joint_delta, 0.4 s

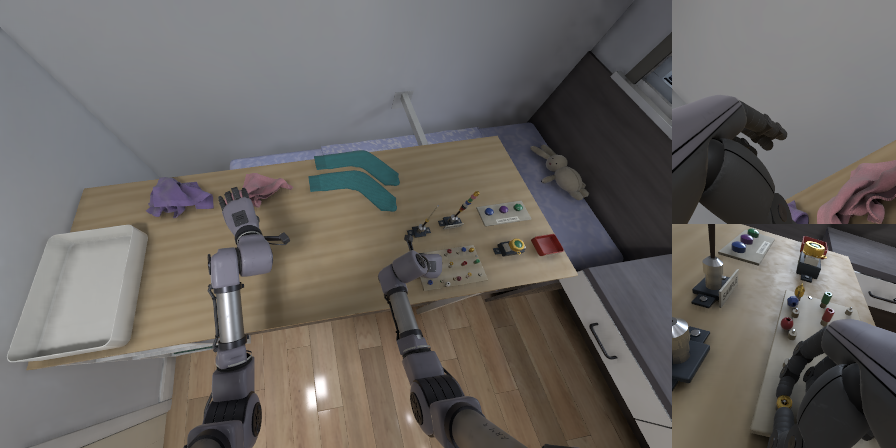R joints 3 -4 72 -45 -68 120, 453 -343 808, 34 -1 -94, -14 -99 -4, 1, tips 15 34 108, 22 56 110, 5 44 65, -12 41 57, -27 38 53. L joints 6 -2 104 151 43 -158, 607 209 1017, 52 24 -82, -80 -21 -57, 96, tips 15 12 123, 26 -105 124, 5 -106 125, -16 -106 122, -40 -102 103. Torso joints 581. Base. Camera 221 -7 1673, 43 -5 -90, -12 -99 0

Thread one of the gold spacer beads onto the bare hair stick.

R492497559510466461499t502505498i500494497m500501498r500501499l500501499 B500500500
